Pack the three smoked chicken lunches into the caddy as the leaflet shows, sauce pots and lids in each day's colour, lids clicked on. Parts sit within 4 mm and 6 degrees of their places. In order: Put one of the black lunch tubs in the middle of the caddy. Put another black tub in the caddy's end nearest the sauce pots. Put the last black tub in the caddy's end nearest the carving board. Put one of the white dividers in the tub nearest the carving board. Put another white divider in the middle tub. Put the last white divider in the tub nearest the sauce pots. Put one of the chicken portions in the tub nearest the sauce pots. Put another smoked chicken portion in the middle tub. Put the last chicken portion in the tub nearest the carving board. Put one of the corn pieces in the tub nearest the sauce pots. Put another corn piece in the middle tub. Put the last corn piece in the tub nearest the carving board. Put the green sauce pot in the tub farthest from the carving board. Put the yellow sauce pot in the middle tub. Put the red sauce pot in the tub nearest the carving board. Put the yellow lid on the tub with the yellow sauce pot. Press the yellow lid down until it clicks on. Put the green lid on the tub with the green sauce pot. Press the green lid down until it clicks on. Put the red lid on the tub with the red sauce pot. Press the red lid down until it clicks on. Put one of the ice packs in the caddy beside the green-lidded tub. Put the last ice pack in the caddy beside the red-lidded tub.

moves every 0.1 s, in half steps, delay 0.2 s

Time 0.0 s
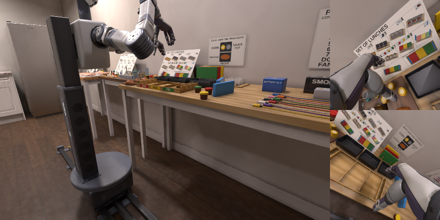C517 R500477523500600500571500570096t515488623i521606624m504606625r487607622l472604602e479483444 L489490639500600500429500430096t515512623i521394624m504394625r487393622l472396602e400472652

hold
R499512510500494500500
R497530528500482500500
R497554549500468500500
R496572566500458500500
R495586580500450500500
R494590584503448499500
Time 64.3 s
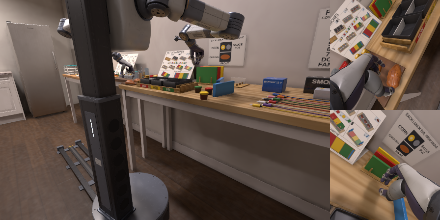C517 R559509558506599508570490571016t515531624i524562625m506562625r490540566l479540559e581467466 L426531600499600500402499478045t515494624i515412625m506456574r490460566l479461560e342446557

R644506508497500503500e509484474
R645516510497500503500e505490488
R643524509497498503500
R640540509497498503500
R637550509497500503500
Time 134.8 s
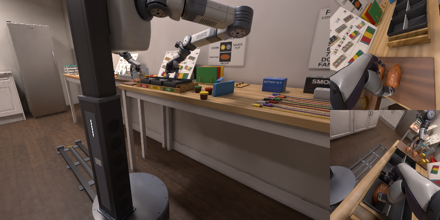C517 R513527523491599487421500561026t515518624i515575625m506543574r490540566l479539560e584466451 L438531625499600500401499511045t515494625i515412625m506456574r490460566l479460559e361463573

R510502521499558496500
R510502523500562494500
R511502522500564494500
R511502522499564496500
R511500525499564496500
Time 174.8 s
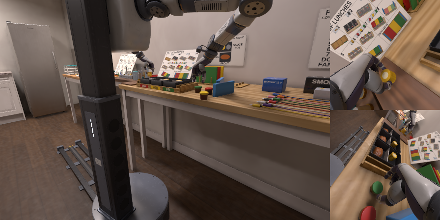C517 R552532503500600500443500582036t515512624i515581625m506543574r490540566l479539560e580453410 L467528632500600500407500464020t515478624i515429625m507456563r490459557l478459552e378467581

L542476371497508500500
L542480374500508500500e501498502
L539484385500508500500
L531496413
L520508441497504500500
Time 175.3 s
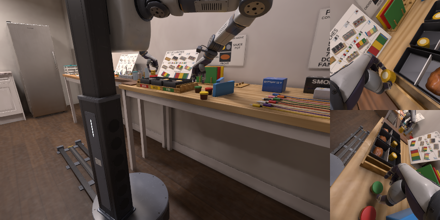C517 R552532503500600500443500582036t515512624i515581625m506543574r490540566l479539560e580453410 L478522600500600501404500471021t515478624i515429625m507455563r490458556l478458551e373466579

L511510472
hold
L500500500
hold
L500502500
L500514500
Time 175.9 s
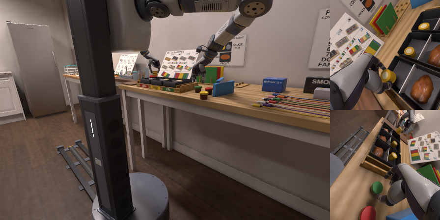C517 R552532503500600500443500582036t515512624i515581625m506543574r490540566l479539560e580453410 L481523589500600500404500473021t515478624i515429625m507455563r490458556l478458551e376468580

L500530500
L500538500
L500542500
L500538500
L500536500
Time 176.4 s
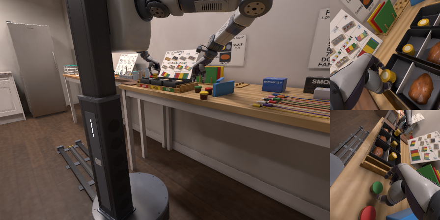C517 R552532503500600500443500582036t515512624i515581625m506543574r490540566l479539560e580453410 L481529589500600500404500473021t515478624i515429625m507455563r490458556l478458551e376470579

L500530500
L500526500t501490498i502510498r500499500
L500516500t500497500i500503500
Lt500501500i500499500r500501500
Lt500502500i500498500r500501500
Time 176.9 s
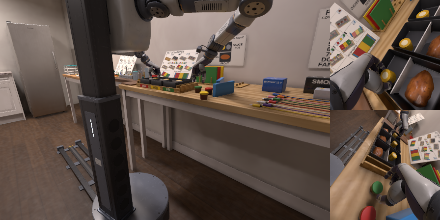C517 R552532503500600500443500582036t515512624i515581625m506543574r490540566l479539560e580453410 L481537589500600500404500473021t515478624i515429625m507455563r490458556l478458551e377474578

hold
hold
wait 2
R499520498 L498474501
R497538500 L495448504
R497546500 L479422513
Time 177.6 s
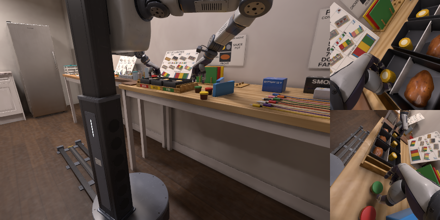C517 R552532503500600500443500582036t515512624i515581625m506543574r490540566l479539560e580453410 L481537589500600500404500473025t515481624i515427625m507455563r490458556l478458551e377474578

R500538500t500506500i500495500 L459414522m500501503r500501502l500501502
R500522500 L432422537i500499500m500502507r500501503l500501503e439436487
R500508500i500495500 L413442546t500501500m500502507r500501507l501503504
Rt500504500i500495500 L408460550m500501507l501501505
Rt500503500i500495500 L416468546500500500500m499500505
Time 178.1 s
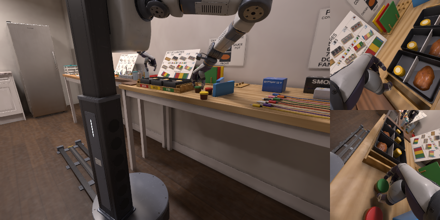C517 R552541503500600500443500582029t515516624i515577625m506543574r490540566l479539560e581457412 L471519595500600500404500473024t515480624i515426625m507457568r490459559l478459553e368464577

R500500500t500503500i500495500 L435478538r500500502l500500503
Rt499500500i500499500 L456486525r500500502
Rt500506499i500494499m500500499r500500499l500500499 L478494514l500500502
Rt501512498i501489498m500500497r500500497l500500497 L493498504r500500502
Rt501514497i501486497
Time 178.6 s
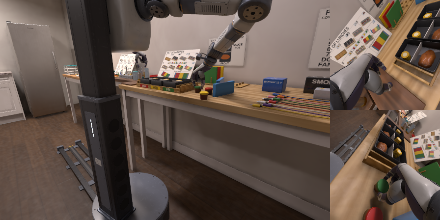C517 R551541503500600500443500582026t515518624i515574626m506543574r490540566l479539560e581457412 L454512604500600500404500473025t515481624i515426625m506457574r490460565l479461558e355455570

Rm500500497r500500497l500500497
Rt501515498i502485497m500500497r500500497l500500498
Rm500500497l501500498
Rm500500497r500500497l501501498
hold
Rt501515497m500500497r500500497l500500498
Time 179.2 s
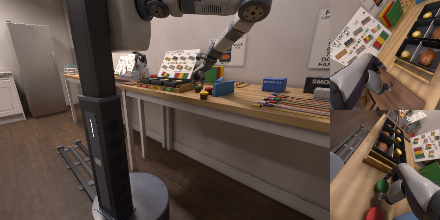C517 R551541503500600500443500582023t515520624i515572625m506544569r490540561l479539555e581457412 L453512604500600500404500473025t515481624i515426625m506457574r490460566l479461559e354455569

Rm500500497l500500498
Li500499500
Rm500501498r499501498l500501499 Lt500506501i500491500m500499505r500500501
Lt499524500i501473496m499487524r499499514l501502506
Lt498540493i502461491m498454540r496477541l499494529
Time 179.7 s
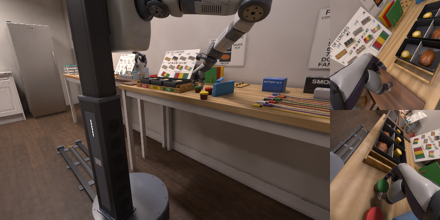C517 R551541503500600500443500582023t515520624i515572625m507544565r491540558l479540552e581457412 L453512604500600500404500473025t515481624i515425625m506457574r490460566l479461559e354455569

Rm500501499r500502499l500501499 Lt500545484i505458485m498423530r493437545l494461545
Lt501533482i505471486m499426509r496419525l490420523
Li504484490r499433498l491424498
Lr503467489l497457482
Lr503487493l501487488
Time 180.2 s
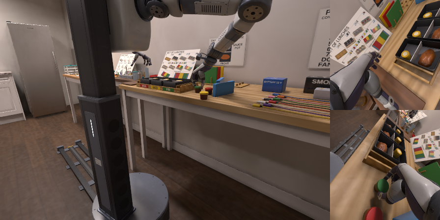C517 R551541503500600500443500582024t515520624i515572625m506545563r490542556l478542551e581457412 L454512604500600500404500473096t515533610i520374610m504378613r484391615l471403605e354455569

R500496500 Lt500496504i500507506m500506505r502503504l503503502
R498472501 Lt500488509i500512509m500512509r501509508l502503503
R498444507500502500500 Lt500494505i500502501m500501500r500506505l500501501
R490426525500512500500 Lt500499501i500504503m500504503r500504503l500501501
R478424542500524500500 Lt500500501i500503503m500503503r500503502
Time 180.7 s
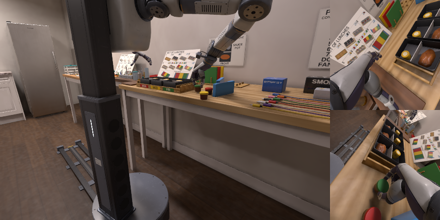C517 R551537503500600500443500582024t515520624i515572625m506545563r490542556l478542551e581456412 L454512604500600500404500473096t515529612i521379614m504378615r488378612l472383593e354455569

R470442557498538501500 Lt500499501i500504504m500504504
R470466563497548500500 Lt500497502i500503502m500503502
R466480574500558500500 Lt500497502
R461484584500564500500 Lt500499500i500503501m500502501
R460488582501566502500 Lt500501499i500501500
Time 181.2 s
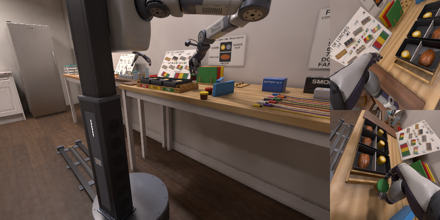C517 R545523515500600499469501595024t515520624i515572625m506545563r490542556l478542551e583456417 L453512604500600500404500473096t515527615i521381617m504380617r488381614l472386595e354455569

R463492574502564499500 Lt500499500
R471500559502548499500 Lt500498501i500499500
R477510546500528500500
R488514526500510500500
hold
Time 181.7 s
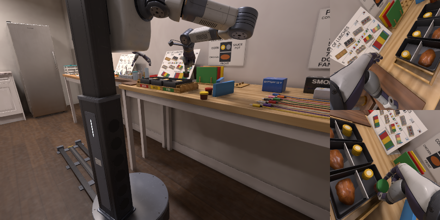C517 R537521534500600500519500598024t515520624i515572625m506545563r490542556l478542551e584469442 L453512604500600500404500473096t515525615i521382617m504382618r488381614l472386595e354455569

R500502500
hold
hold
R500510500
R502526499
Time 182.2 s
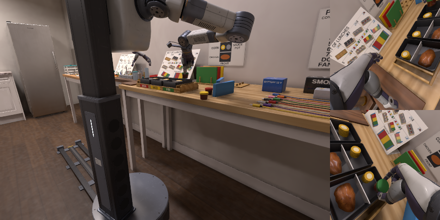C517 R536522536500600500521500598024t515520624i515572625m506545563r490542556l478542551e583471446 L454512604500600500404500473096t515524616i521382617m504382618r488381614l472386595e354455569

R502536499
R500540500
R500538500
R500536500
R500532500
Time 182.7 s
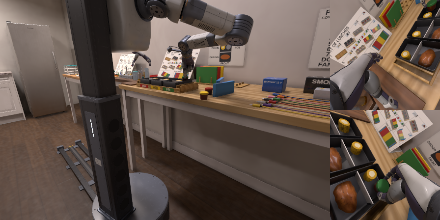C517 R536530536500600500521500598024t515520624i515572625m506545563r490542556l478542551e582474446 L454512604500600500404500473096t515524616i521382617m504382618r488381614l472385595e354455569

R500528500499500498500t501513497i501487497
R500518500t501506499i501494499
Rt500499500i500501500
R500502500t500498500i500502500
hold
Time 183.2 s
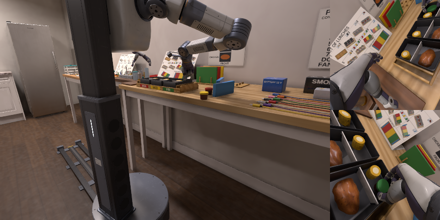C517 R536537536500600499521501598025t515520624i515573625m506545563r490542556l478542551e580478446 L454512604500600500404500473096t515524616i521382617m504382618r488381614l472385595e354455569

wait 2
R500470497
R502438490500498500500
R506426471500484500500m500500501e520446467
R511438451498468501500t500494500i500506500m500499505r500498503l500499501
R515462432498450501500i500507500m500498507r500498506l501498505
